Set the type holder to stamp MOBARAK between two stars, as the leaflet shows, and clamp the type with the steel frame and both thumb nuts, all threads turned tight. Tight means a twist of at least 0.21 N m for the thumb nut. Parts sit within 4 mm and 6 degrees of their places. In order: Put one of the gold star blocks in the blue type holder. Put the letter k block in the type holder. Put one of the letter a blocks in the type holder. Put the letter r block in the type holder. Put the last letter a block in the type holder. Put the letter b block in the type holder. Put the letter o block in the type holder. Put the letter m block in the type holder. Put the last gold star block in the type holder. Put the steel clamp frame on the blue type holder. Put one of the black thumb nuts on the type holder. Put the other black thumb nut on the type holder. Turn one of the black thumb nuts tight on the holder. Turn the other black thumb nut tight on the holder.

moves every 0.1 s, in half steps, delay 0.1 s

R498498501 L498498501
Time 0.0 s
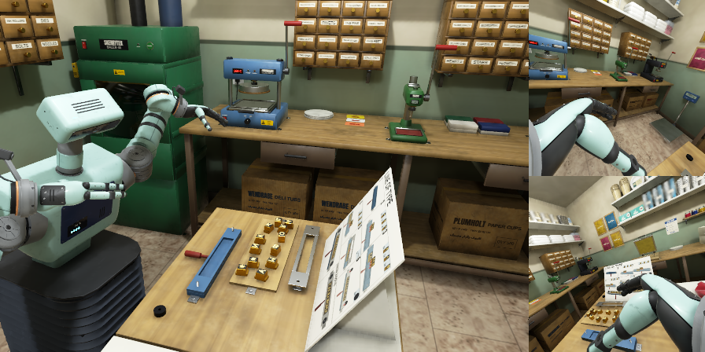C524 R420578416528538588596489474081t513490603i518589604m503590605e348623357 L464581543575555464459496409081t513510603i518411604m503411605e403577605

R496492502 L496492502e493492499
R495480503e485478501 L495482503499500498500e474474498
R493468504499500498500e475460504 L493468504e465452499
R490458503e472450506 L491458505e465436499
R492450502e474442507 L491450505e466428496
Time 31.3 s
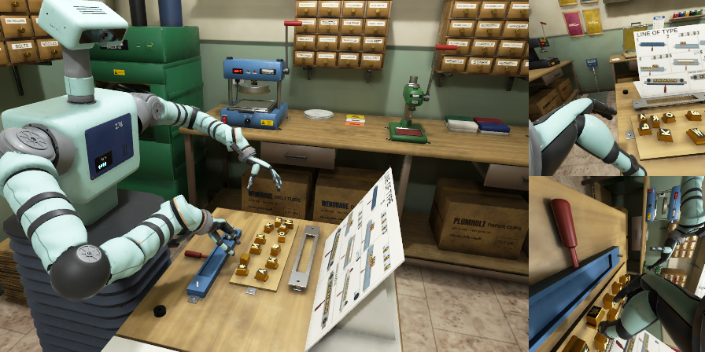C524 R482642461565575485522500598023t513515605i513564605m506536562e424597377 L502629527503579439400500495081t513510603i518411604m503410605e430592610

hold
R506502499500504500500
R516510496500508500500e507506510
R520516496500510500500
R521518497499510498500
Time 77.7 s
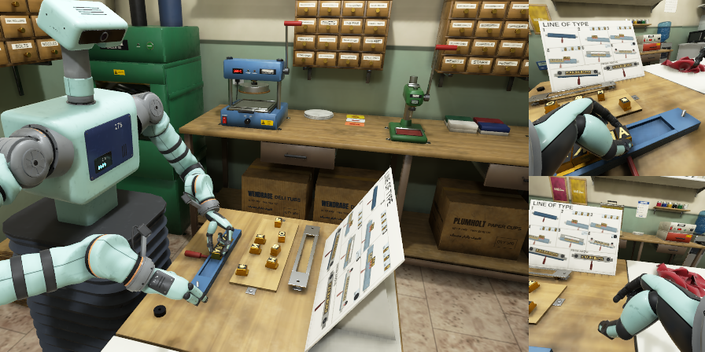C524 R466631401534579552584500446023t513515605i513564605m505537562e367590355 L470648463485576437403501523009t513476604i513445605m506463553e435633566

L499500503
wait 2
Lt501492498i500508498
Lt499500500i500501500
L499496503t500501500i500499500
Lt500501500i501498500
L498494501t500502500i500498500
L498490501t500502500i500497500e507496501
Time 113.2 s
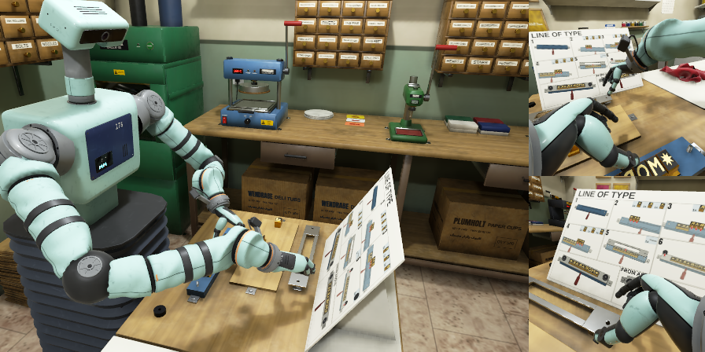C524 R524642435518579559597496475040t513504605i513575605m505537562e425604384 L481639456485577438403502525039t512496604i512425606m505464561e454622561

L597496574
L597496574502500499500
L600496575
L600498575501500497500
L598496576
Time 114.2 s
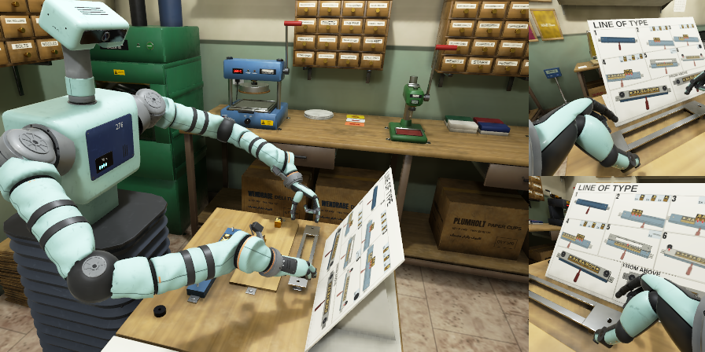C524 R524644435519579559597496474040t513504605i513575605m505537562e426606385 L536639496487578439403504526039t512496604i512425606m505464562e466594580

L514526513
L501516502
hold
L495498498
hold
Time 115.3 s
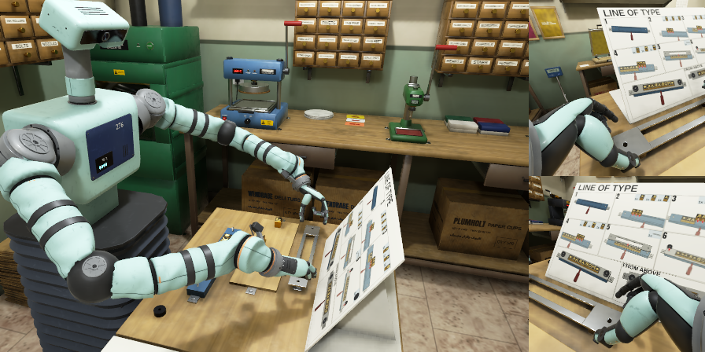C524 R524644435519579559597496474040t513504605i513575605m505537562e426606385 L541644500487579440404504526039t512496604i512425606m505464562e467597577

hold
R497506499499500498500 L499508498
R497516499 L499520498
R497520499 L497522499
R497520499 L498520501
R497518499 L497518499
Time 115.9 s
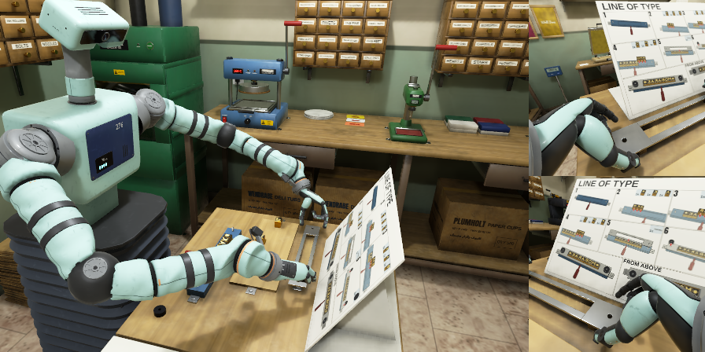C524 R524648435519579558597495474040t513504605i513575605m505537562e425607386 L542648500487579440404504526039t512496604i512425605m505464562e466599575

R497516499 L497516499
R497508499 L497508499
hold
hold
hold
hold
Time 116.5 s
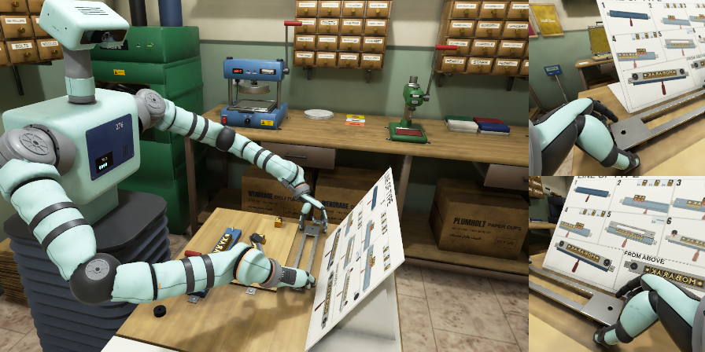C524 R524652435519579558597495474040t513504605i513575605m505537562e425609387 L542652500487579440404504526039t512496604i512425605m505464562e466601574

Rt500506500i500495500 Lt500495500i500505500
Rt500510500i500490500 Lt500490500i500510500
Rt500504500i500497500m500500499 Lt500497500i500503500m500500499
Ri499500500m501500500 Lm499500500
Rt500503500i500496500m500500501 Lt500497500i500503500m500500501
Rt500503500i500496500m500500501 Lt500497500m500500501
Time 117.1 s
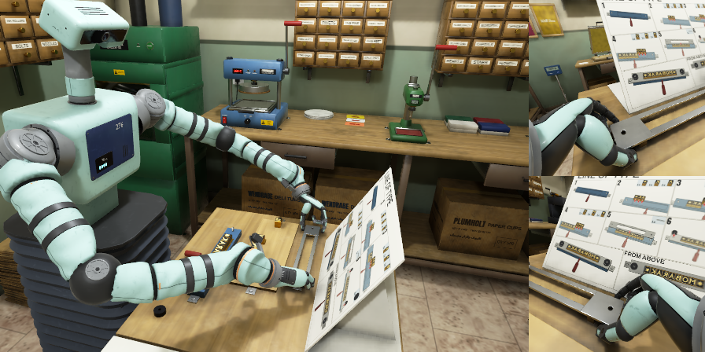C524 R524652435519579558597495474031t513509605i513570606m506537562e425609387 L542652500487579440404504526032t512491605i512430606m505464562e466601574

Rt500504500i500496500 Lt500496500
Rt500502500m500500499 Lt500499500m500500499
Rm500500497 Lt501497500i501502500m500500498
Rt500504499i500496499 Lt501495499i501504499m500500497
R498492501m500500497 L497492499m500500497
R497482499t500505500m500500498 L497482499t500496500i500504500
R497470499i501496500m500500498 L497470499i500504500m500500498
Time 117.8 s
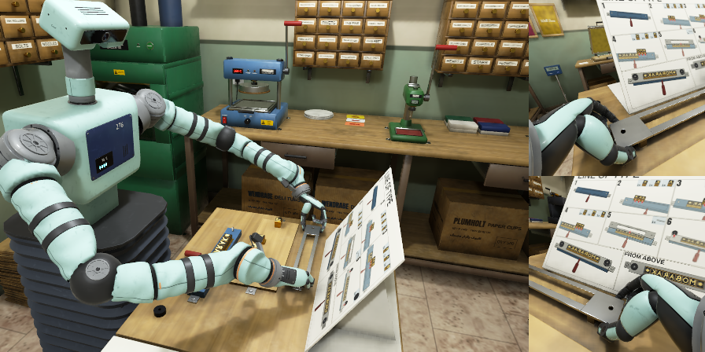C524 R524651435519579558597495474026t513512604i512565605m505537559e425608387 L542651500487579440403504526025t513487604i513435605m505463559e466601574

R497462499 L496460500
R493458499502500499500 L494458501
R486460499 L486460499
R473468496 L473466496
R454478495 L455478497
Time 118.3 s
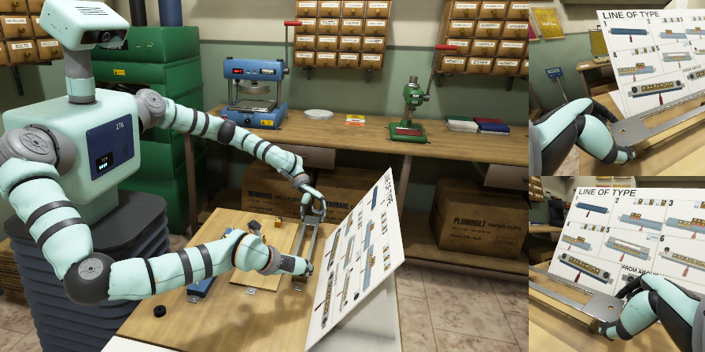C524 R523642435520578559596495474026t512513605i513565605m505537558e424606384 L540642500488579440403504526026t512488605i513435605m505464558e466596578

R436488496 L435488494
R419494494 L418492492
R402496492e431508458 L402496492
R391498491e421506454 L390496490
R383498491 L382496489
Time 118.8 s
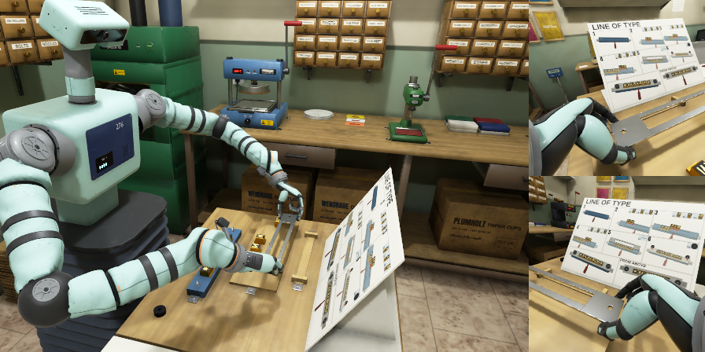C524 R502640433520579558596495474026t512513605i513565605m505537558e410609374 L520640498488579440403505525026t512488605i513435605m505464558e460595588

R381500490 L381498490
R388498490 L385498490
R398498492 L397498490
R413500495 L414500492
R429502495 L431502494
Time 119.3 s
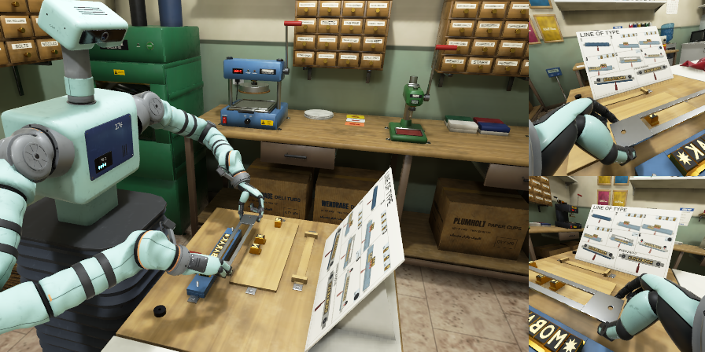C524 R472640431520578559596495474026t512513605i513565605m505537558e385609364 L490640496488579440403505525026t512488605i513435605m505464558e445603597

R448506496 L448506496
R465514499 L464514497
R479520500 L478518498
R488520500 L488520500
R496514500 L496514500t502496500
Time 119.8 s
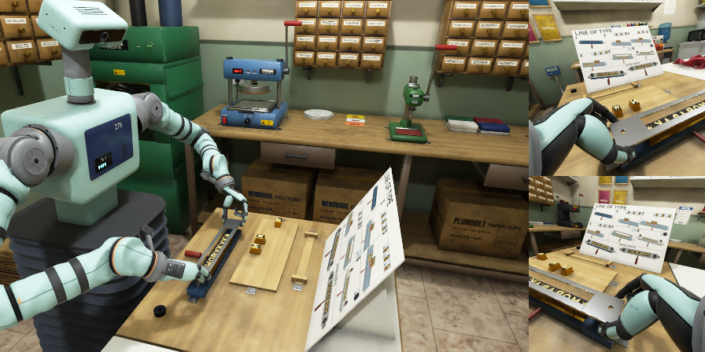C524 R462644430520578559596495474026t512513605i513565605m505537558e373609363 L479644495487579440403504526026t512488605i513435605m505464558e438609597

L498504501
Rt502504500
hold
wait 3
L499498503
hold
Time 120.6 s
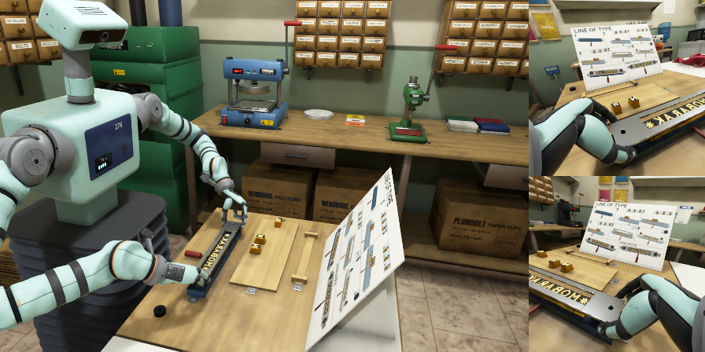C524 R462646430520578559597495474026t513513605i513565605m505537558e372610364 L479646495487579440404504526025t513487605i513435605m505464558e437610597

hold
hold
R496500500 L497498499501500497500
R496504500 L496502500
R497504499 L496502500
R498504501 L496502502
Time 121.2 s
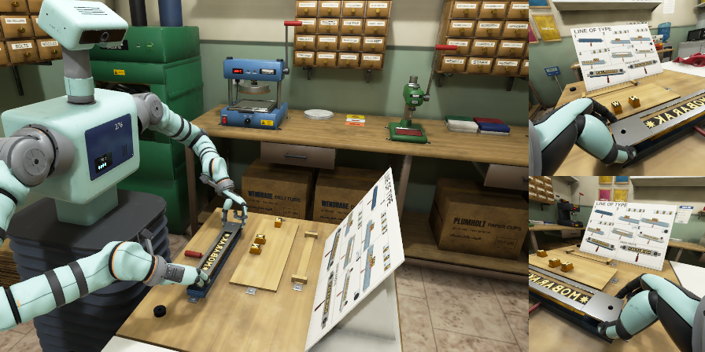C524 R462646430520578559597495474026t513513605i513565605m505537558e372610364 L479646495488579440404505526025t513487605i513435605m505464558e436611597

R498504501 L498504501
R498502501 L498504501
R498504501 L498504501
R497506499 L497506499
R497506499 L497506499
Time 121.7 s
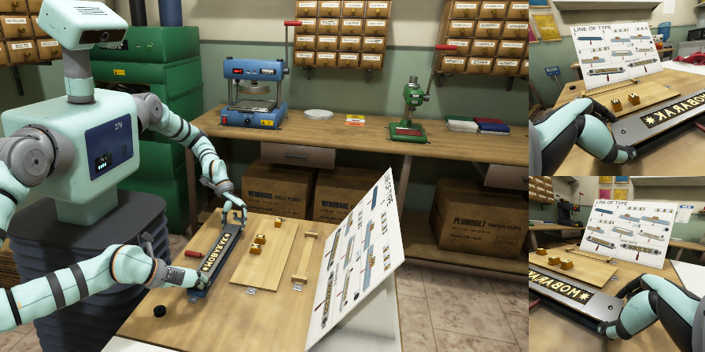C524 R462648430520578559597495474026t513513605i513565605m505537558e372611365 L479648495488579440404505526025t513487605i513435605m505464558e435611597

R498506501t500504499 L498506501t499496499
R498506501 L498506501
R498506501 L500506500
R498506501 L500508500
R498506501500500500500 L498506501
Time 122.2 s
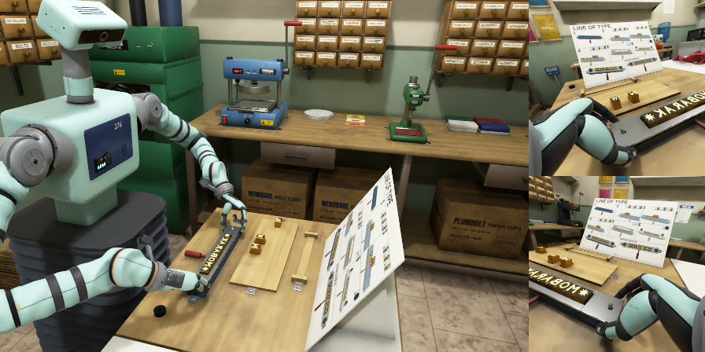C524 R461650430520578559596495474027t514512605i513566605m505537558e371612365 L479650495488579440404505526027t513488604i513434605m505464558e435612596

R498502501 L498502501
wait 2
Rt499503500i500496500 Lt500496500i500504500
Rt500501500i500499500 Lt500499500i500501500
Rt500499500i500501500 Lt500501500i500499500
Rt500499500i500501500 Lt500501500i500499500
R498498501t500498500i500502500 Lt500502500i500498500
Rt500497500i500503500 Lt500503500i500497500
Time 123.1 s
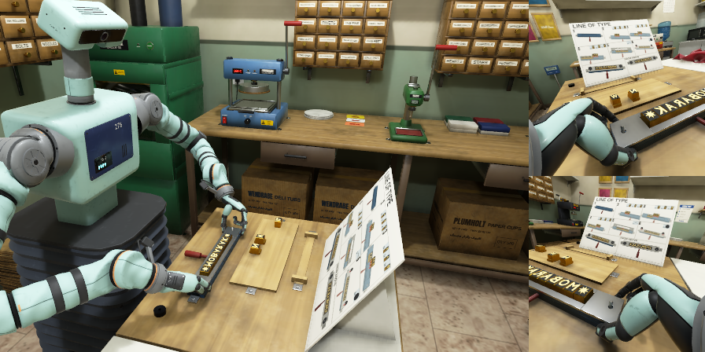C524 R461651430520578559597495474030t514510605i513568606m505537558e371612366 L479651495488579440404505526030t513490604i513432606m505464558e434613596

Rt500494500i500505500m500500501 Lt500505500i500494500m500500501
Rt499494500i500505500m500500502 Lt500505500i500494500m500500502
Rt499496500m500500503 Lm500500503
Rm500500503 Lm500500503
R498496501 L498496501
R498484501 L498484501
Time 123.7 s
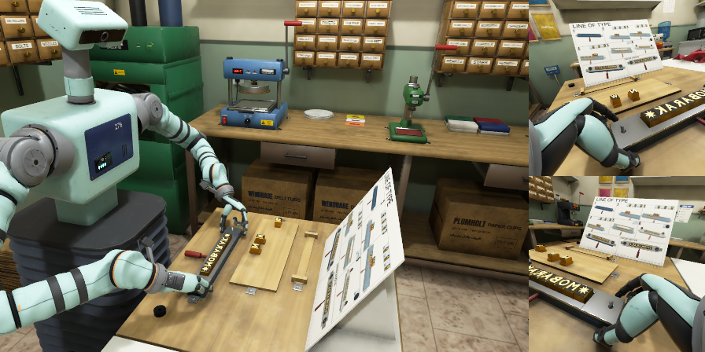C524 R461651430520578559596495474039t513504605i513574606m505536561e371612366 L479651495488579440404505526039t513496604i513426606m505464561e434613596

R498470501m500500501 L498468501m500500501
R498458501e510476485 L498456501
R496452497e510470481 L503452501500498500500
R488454486502502499500 L517456502500494500500
R474464473503502501500 L537464505500490500500
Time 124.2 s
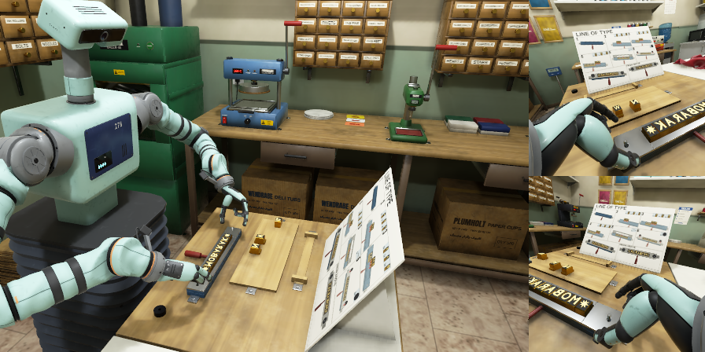C524 R461642429520578559596495474039t513504605i513574606m505536562e372608363 L480642495489579440403505525039t513496604i513425606m505464562e437609597

R455478454505504502500 L564478509498482501500
R440492435505506502500 L588492511496474502500
R429500425506508503500 L603496514498470501500e530506472
R428502423508508502500 L613498516498468501500e536506467
R441514438505506502500 L616498517498466501500
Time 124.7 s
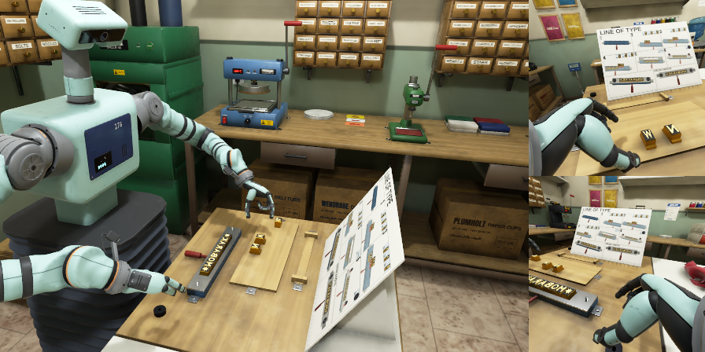C524 R447639413522576562595498468039t513504605i513574606m505536562e356589356 L503638498500578437400504504039t513496604i513425606m505464562e444608593

R459528458504504503500 L617498518498466501500
R479532477 L619498517496466500500
R492528493 L616500517497466499500
R497516499 L616498517497466499500
L613496516497466499500e546498434
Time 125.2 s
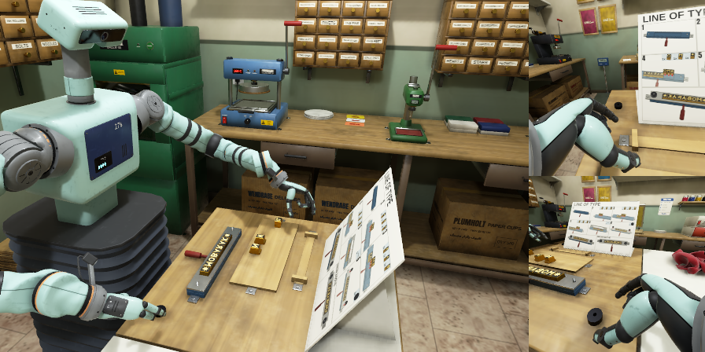C524 R439646405523574563594500466039t513504605i513574606m505536562e347582357 L536639502518576438404501473039t513496604i513425606m505464562e455611581

L612498517497466499500e549490430
L606500515499468498500e546486425
L586512512499472498500e537490430
L561522508499480498500e525494441
L532530505501488497500e510500460
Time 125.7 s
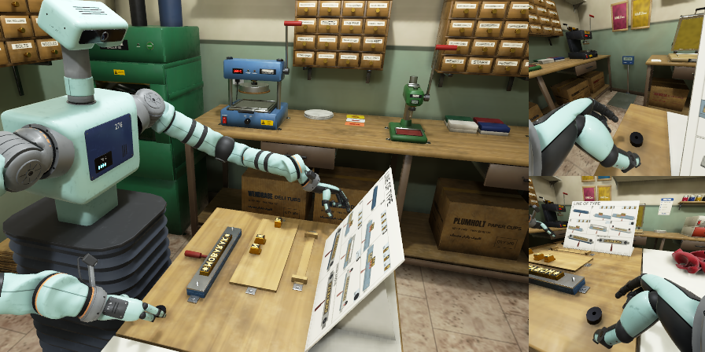C524 R439646405523574563594500466039t513504605i513574606m505536562e347582357 L564641506534575443414499449039t513496604i513425606m505464562e467608563

L509528504
L499516503
L496504502
hold
hold
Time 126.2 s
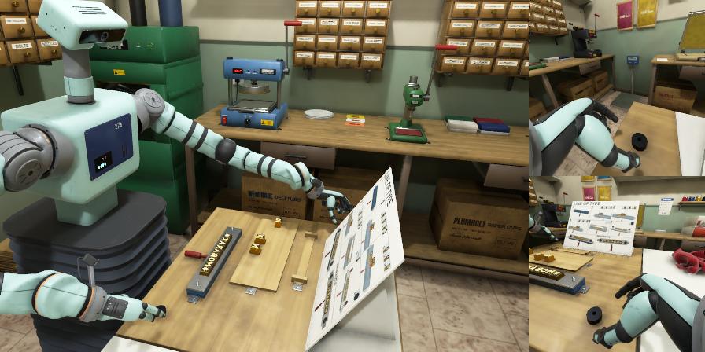C524 R439646405523574563594500466039t513504605i513574606m505536562e347582357 L567645506537575444416501446039t513496604i513425606m505464562e468608557

R501502511500502500500t500502500i500498500 L507504487t500497500i500501500
R504506520502506499500t500504500i500496500 L514512476498500501500t500495500i500507500
R509510529499508498500t500504500 L517518473i500509500
R512512534499510498500t500504500i500496500 L513522474t500496500i500504500
R508514527500508500500t500504500i500496500 L506524485t500496500i500503500
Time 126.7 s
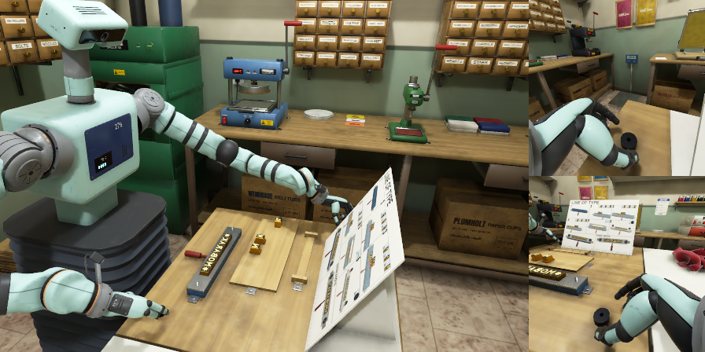C524 R441648410526574562592500462034t513507605i513571606m505536562e346591360 L570649501536574444416500446031t513492604i513432606m505464562e470607551

R502516517500504500500t500504500i500496500 L500520496t500496500
R500516509t500504500 L498510501t500499500i500503500
R499514503i500497500 Lt500497500i500505499m500500498
R498508501t500503500i500496500m500500498 Lt500499500i500502500m500499500
Rt500501500i500499500m499500500 Lt500498500i500499500m500500501
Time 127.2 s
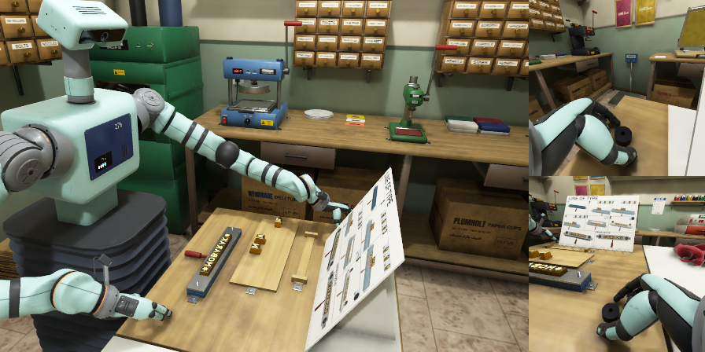C524 R442653413528574561591500459026t513512605i513565606m505536562e345601365 L571653499536574444416500446026t513488604i513436605m505464561e470607546

Rt499501500m500500501 Lt499499500m500500501
Ri500502500m500500501
hold
Li499499500
Rt499505500i500495500 Lt500495500i500505500
L499498503
Rt499505500i500495500 Lt500495500i500505500
Rt499505500i500494500 Lt499496500i499505500
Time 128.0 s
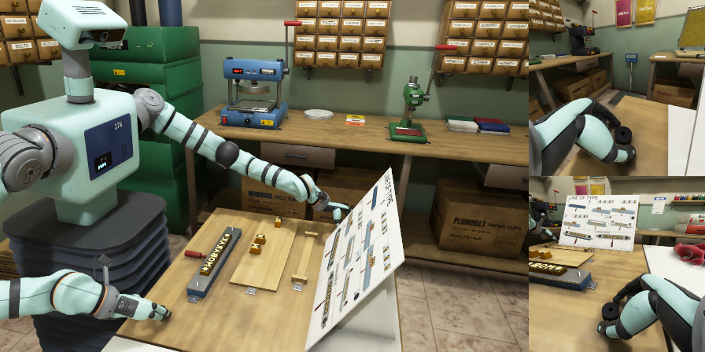C524 R442653413528574561591500459022t514515605i513562606m505536562e345601365 L571653500536574444416500446021t513485605i513437606m505463562e470607546

Rt499505500i500494500 Lt499496500i499505500
Rt499505500i500494500 Lt499496500i500506500
Rt499505500i500494500 Lt500496500i500507500
Rt499506500i500498500 Lt500495500i501507500
Rt499505498i500494498 Lt500497500i500505499
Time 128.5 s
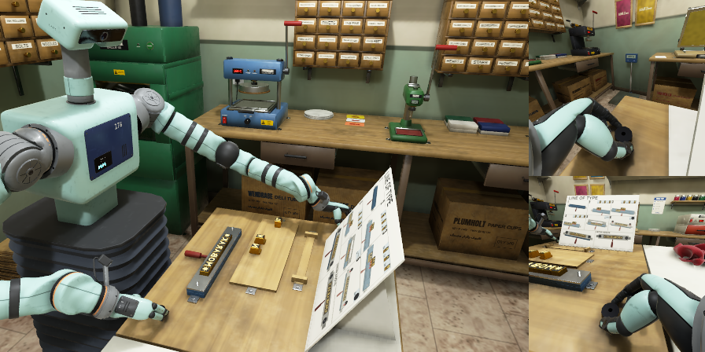C524 R442653413528574561591500459014t514520605i513556606m505536562e345601365 L571653500536574444416500446014t513480605i513442606m505463562e470607546

Rt500509497i501490496m500500498 Lt500493498i501509497m500500498
Rt500513496i502486495m500500497 Lt501488497i502513496m500500497
Rt500509498i501491498 Lt501487496i502513496
R498490501t499506499i500495499m500500497 L498490501t500486496i501513496m500500497
R499476503 L498476501t500489497i501511497
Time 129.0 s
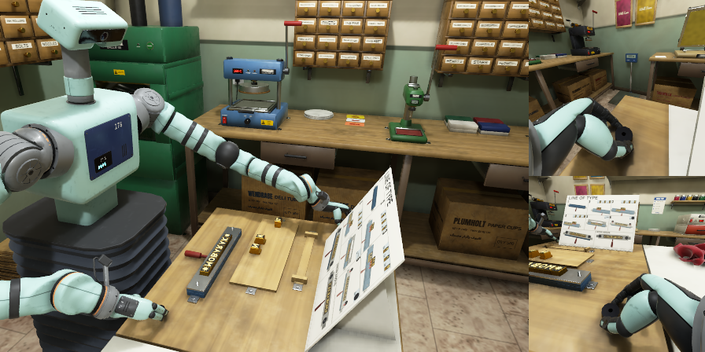C524 R442653413528574561591500459012t514520604i513554605m505537560e345601365 L571653500536574444416500446012t514479605i513445606m505463560e470607546

R499460503t500506499m500500497 L498460501t500492498i501508498m500500497
R498448501 L496448502t500494499i501506499
R505448509500502500500e513478486 L488448502t500493499m500500497
R519456522500506500500t501507499m500500499e523512497 L471454505499504498500
R539470538500512500500t501506499e540562515 L446468509499508498500i501508498
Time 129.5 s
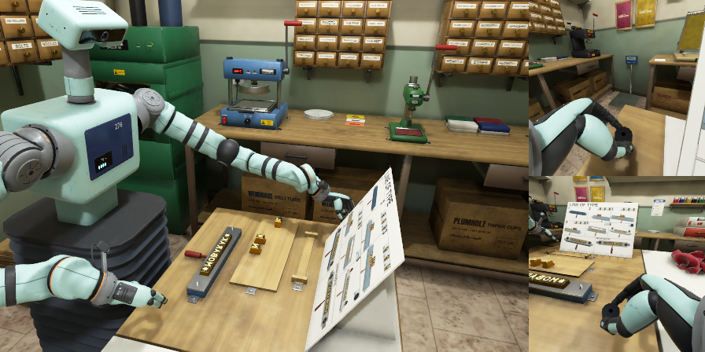C524 R443643413528574561591500458013t513520605i513555605m505537556e346595362 L570643499536574444416500445013t513479605i513444606m505463556e470606550

R558486557500518500500e562608539 L417486511500512500500t500491498i501509497e463528575
R565494565499520498500t501507499 L397496511500518500500t500490498i501510497m500499499
R558496560499518498500t500508498i501493498m500501499 L380500510498520501500t501488497i502511497
R540502544500512500500t500509498i501491498m500501498 L376498506498520501500t501487497i502512497m500499499
R522514524500506500500t501511497i502490497 L374498498501520502500t501486496i502513496m500500499e443514567
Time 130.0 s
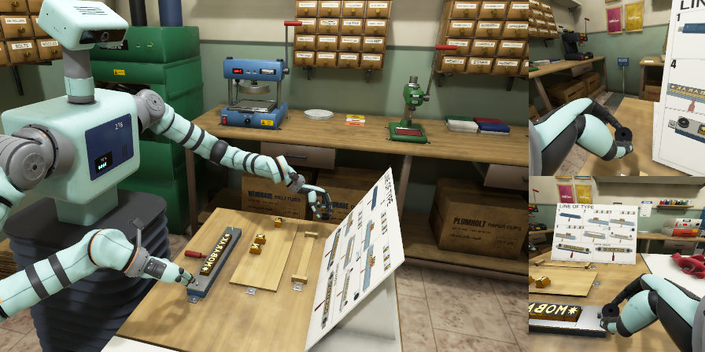C524 R458640427537574556584500445013t513520605i513555605m505537556e361620373 L547639502530574440410501456013t513479605i513445605m505462554e459614570

R507516510t501511497i502489497m500500498 L372498490499522503500e447508558
Rt501510498i502490497 L372500486499522503500m500500499e446510548
Rt501506499i501494498 L374500482500520500500t501487497e447512540
Rt500505499m500500501 L374500482500520500500
R500498500500502500500i500495499 L377500483499522503500
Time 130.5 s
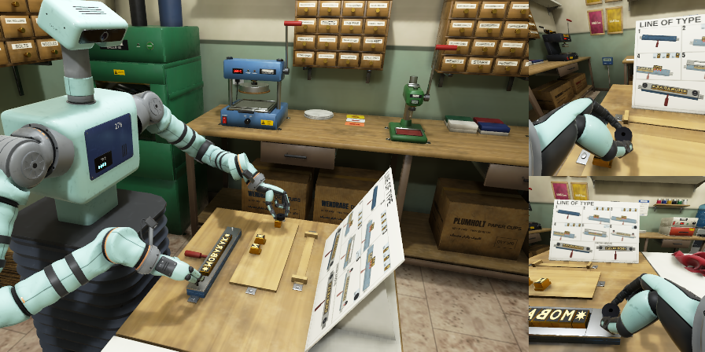C524 R461643430538574555582500443013t513521604i513554605m505537553e365625378 L512639499519574436404501473012t513479604i512445605m505462553e443618584

Rm500500502 L381498483499520503500
Rt501506499 L397500486498518501500e457506521
L416502489498514501500e466502516
L442510493501510502500
L468518495t501488497i502511497
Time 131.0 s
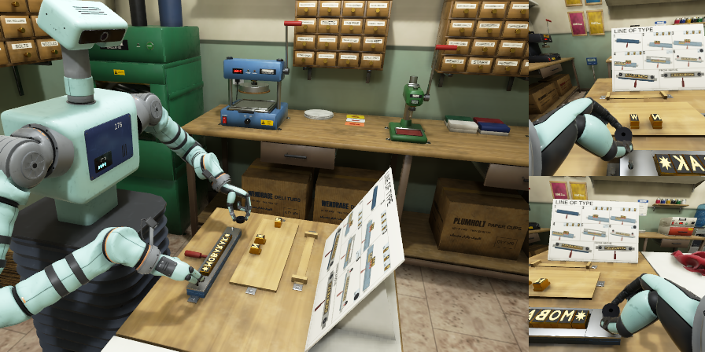C524 R461643430539574555582500442013t513521604i512555605m505537555e365625378 L483640495508574433401501488013t513479605i513445605m505462553e430621591

L485516497t501489498i502509498
L496506500498502501500t501493499i501506499
L498500501m500500501
Lm500500502
hold
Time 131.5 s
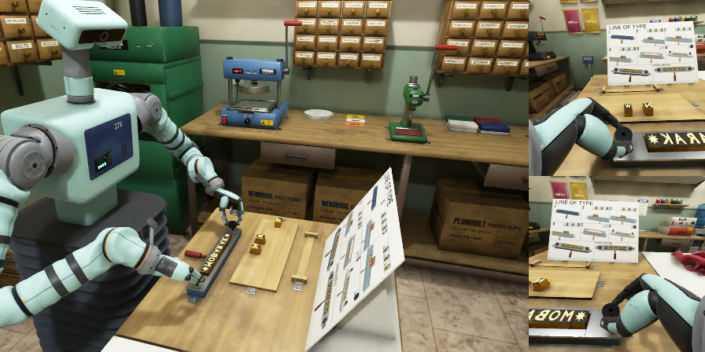C524 R461643430539574555582500442013t513521604i512555606m505537555e365625378 L479643495506574433400500491013t513479605i513444606m505462553e427622591

hold
R497500499499498503500 L501498502501500502500
R497502499 L503500501
R498502501 L501502502
R498502501 L498502501
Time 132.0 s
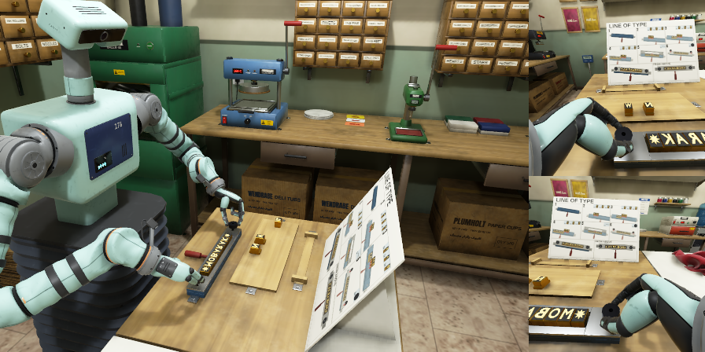C524 R461644430537575555582501443013t513521604i512555606m505537555e365625378 L479644495505575434400499491013t513479605i513444606m505462554e428622591

R498502501 L496502502
R497502499 L496502502
R497502499 L498502501
R498502501 L497502499
R498504501 L498504501
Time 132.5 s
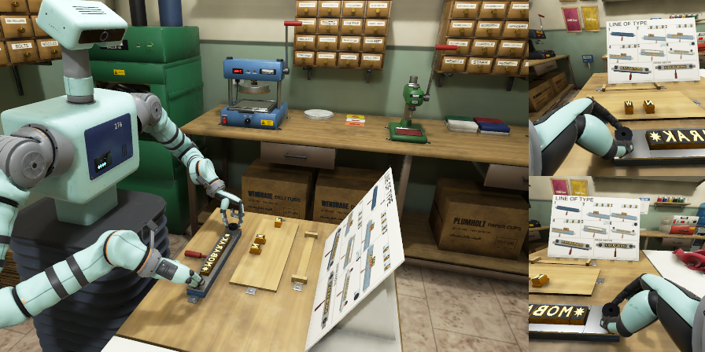C524 R461645430537575555582501443013t514521604i512555606m505537555e365625378 L479645495505575434400499491013t513479605i513444606m505462554e427622591

L498504501
R498500501t499506499i501492498
R498500501t499505499i501493498 L498500501t500492498m500501501
Ri501492498 Lt500491498i501508498
Rt500505499i501493498 Lt500489497i501509497m500500499
Rt500506499i501492498 Lt499488497i501510497
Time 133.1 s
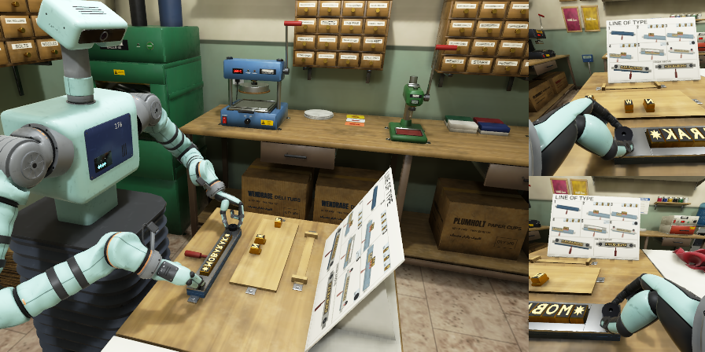C524 R462646430538575555582501443013t514521604i513555605m505537555e364626379 L479646495505575434400499491013t514479605i513445605m505463554e426622591

Rt500508499i502491498m500500499 Lt500487497i502511497
Rt500504499i501495499 Lt500494499i501506499
Rt500499500i499500500m500500501 Lt500501500i500500501m500500501
R498496501i500501500m500500501 L500496500i499499500
Rt500498500i500502500 Lt500502500i500499500
R498494501t500498500i500502500 Lt500502500i500498499
R497492499t500497500i500502500 L497494499t500502500i500497500
R497486499500498500500t500493500i500508500m500499502 L497486499t500508500i500491500m500501503
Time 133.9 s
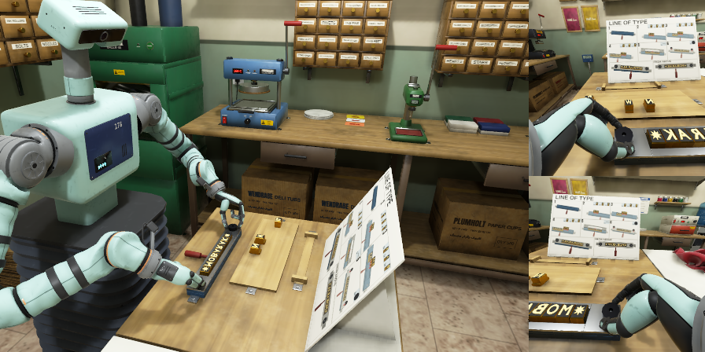C524 R461646430537575555582501443017t514519605i513558606m505537555e364626379 L479646495505575434400499491017t514482605i513443606m505463555e426622591

R500478500500492500500t499494500m500499504 L498476501503502501500t500506500i500492500m500500505
R501474502496480502500t499496500m500500505 L498470501505502502500t499503500m500500505
R503476501495464503500m500500504e538436436 L499468498507500501500m500500504
R502480499495460503500m500500503e537426434 L499476498509500500500m500500503
R501486497495468503500e529440452
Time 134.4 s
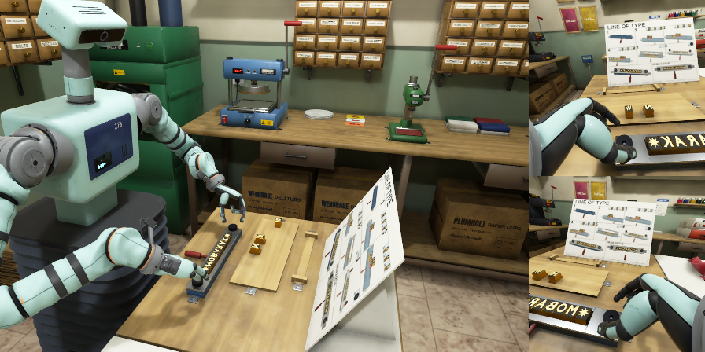C524 R462641430525577559592501460026t513513605i513566606m505537561e369618370 L479640495504577437400499491026t513487605i513434606m505463561e430621590

R499490498496480500500 L498494501
R497492499m500500501
R498496501500498500500
hold
hold
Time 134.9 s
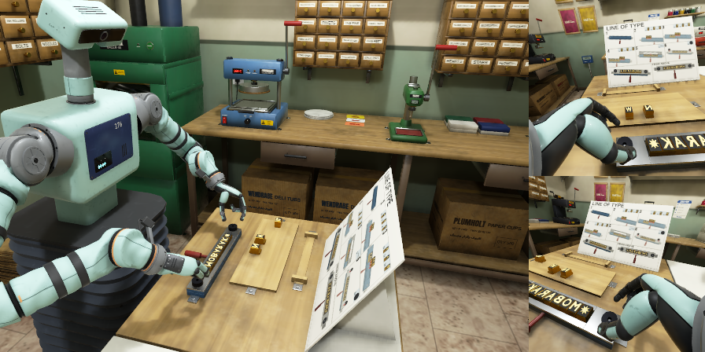C524 R461640430517578559596500471026t513513605i513566606m505536562e373609364 L479639495504578438400499492026t513487605i513434606m505463562e431621590

hold
R498496501
Lt500502500i500497501m500500504
Lt500509501i502489501m499497519
Lt500518500i504484500m499479536
L498498501t500520498i505481498m499459536
Lt500514498i505487498m501452523
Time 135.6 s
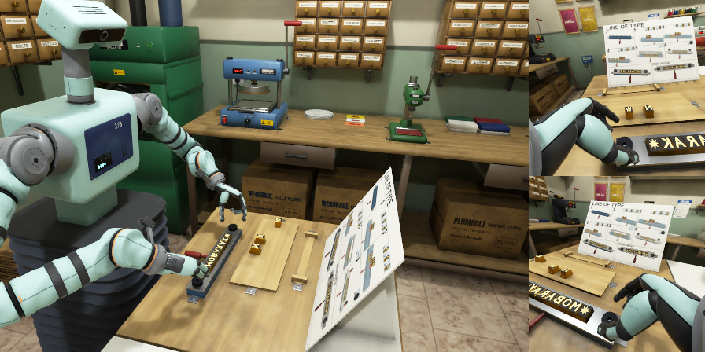C524 R462640430517578560596500471026t513513605i513566606m505536562e374609364 L479639495504578438400499492042t513496606i515424607m504460583e431621590

Lt500508498m501469507
Lm501483500
hold
hold
Rt500498500i501503500m500500503
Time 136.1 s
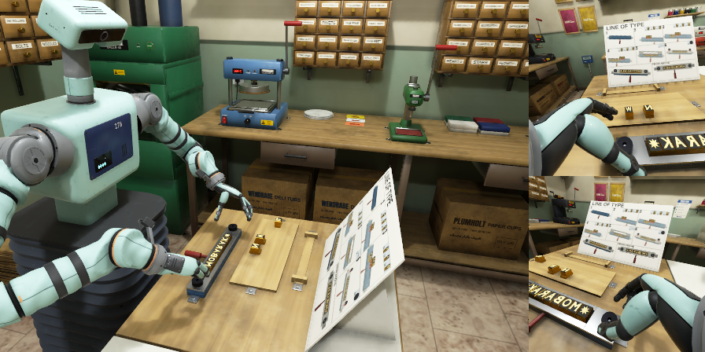C524 R462640430517578560596500471026t513513605i513566606m505536562e374609364 L479640495504578438400499492081t513511603i520412605m505412605e431621590

Rt500491501i503511501m499504519
Rt500483500i504517500m499519535
Rt500480499i505517499m499546537
Rt500485498i505512498m500545523
Ri503507498m502534507
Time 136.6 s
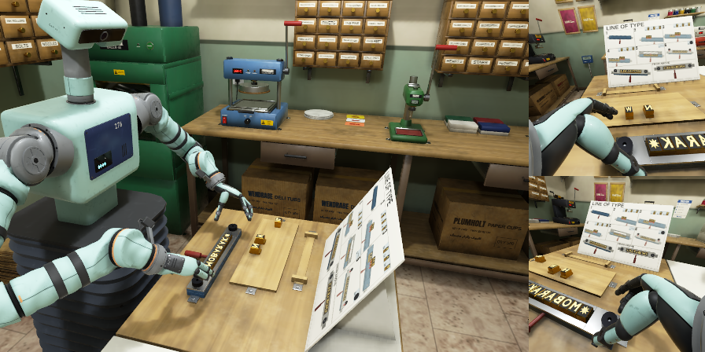C524 R462640430517578560596500471059t513497605i517583606m504554598e374609364 L479640495504578438400499492081t513511603i520412605m505411605e431621590

Rm501516500
hold
hold
hold
R498498501498488501500t500507501i501498500m500497500 L498498501504500500500t500497501i500503501m500504501
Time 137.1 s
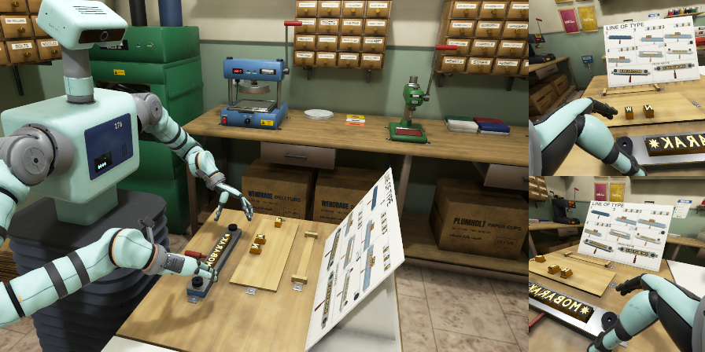C524 R462640430517578560596500471081t512489603i519587605m505589605e374609364 L479640495504578438400499492081t513511603i520412605m505411605e431621590

R499498503496476502500t500513501i501492500m500492500 L497496499507500501500t500492502i500508501m500510501
R502498504494460501500t500515501i500490500m500488500 L499496498507502501500t500489501i500512500m500513500
R504498503489444501500t500513500i500492499m500488500 L499496498509502500500t500488501m500511500
R504496500486426499500t500512500i500491499m500488500e573414471 L497496499512500500500t500490500m500512500e519498489
R506494499485414497500t500507500i500489500m500488500 L497496499513500500500t500490500i501506499m500512500
